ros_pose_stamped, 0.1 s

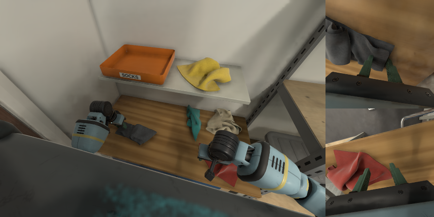R 353 -113 871, 18 -1 -98, 0 100 -1, 52. L 450 366 817, 25 -11 -96, 1 99 -11, 35. Base. Head 15 47. Camera 85 21 1443, 66 18 -73, 26 -97 0
right_pose: {position: {x: 0.3535, y: -0.1126, z: 0.8709}, orientation: {x: -0.001, y: 0.996, z: -0.005, w: 0.091}}
right_gripper: {position: 0.0516}
left_pose: {position: {x: 0.4500, y: 0.3658, z: 0.8168}, orientation: {x: -0.001, y: 0.990, z: -0.054, w: 0.127}}
left_gripper: {position: 0.0349}
base: {forward: 0.0000, left: 0.0000, turn_left: 0.000}
head: {pan: 0.261, tilt: 0.822}

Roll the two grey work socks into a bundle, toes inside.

right_pose: {position: {x: 0.3536, y: -0.1126, z: 0.8710}, orientation: {x: -0.001, y: 0.996, z: -0.005, w: 0.091}}
right_gripper: {position: 0.0512}
left_pose: {position: {x: 0.4507, y: 0.3636, z: 0.8158}, orientation: {x: -0.002, y: 0.991, z: -0.059, w: 0.123}}
left_gripper: {position: 0.0319}
base: {forward: 0.0000, left: -0.0002, turn_left: 0.000}
